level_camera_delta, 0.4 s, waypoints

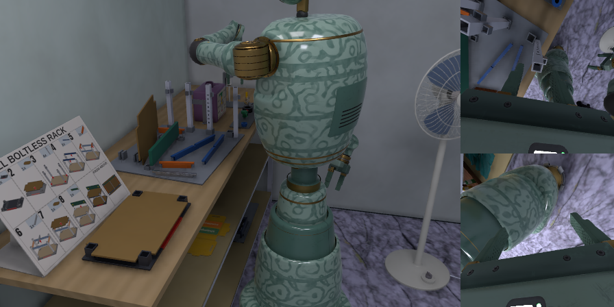R 449 967 1705, -35 87 -35, 61 49 62, 110. L 13 496 1801, 0 100 0, 100 0 -6, 46. Base. Camera 1566, -1 42 91, 100 2 0

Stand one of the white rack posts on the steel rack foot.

R500500500 L500544501500499500500 B500500500
